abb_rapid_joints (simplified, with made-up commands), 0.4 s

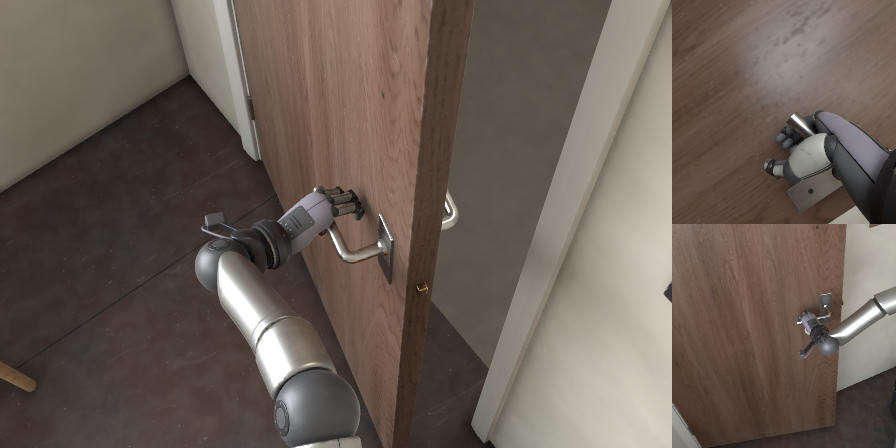R joints 110 -14 30 57 75 79 -63, 667 -45 968, 36 -45 -81, 59 -56 58, 27, tips 13 20 104, 18 59 105, 3 60 105, -10 60 102. Torso joints 754. Camera 23 -169 2358, 41 8 -91, 14 -99 -2
MoveAbsJ [109.7,-14.0,30.4,57.3,75.0,78.6,-63.0], v10, fine, tool0;
g_MoveTo 27.3;
Set_thumb [12.7,19.6,104.3];
Set_index [17.6,59.0,105.4];
Set_middle [3.4,60.0,105.2];
Set_ring [-10.4,60.1,102.4];
Set_torso [753.5];

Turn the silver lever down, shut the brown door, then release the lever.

MoveAbsJ [104.6,-14.9,29.9,52.7,79.7,82.4,-83.3], v100, fine, tool0;
g_MoveTo 27.0;
Set_thumb [13.0,19.6,104.2];
Set_middle [3.4,59.0,105.2];
Set_ring [-10.4,60.0,102.4];
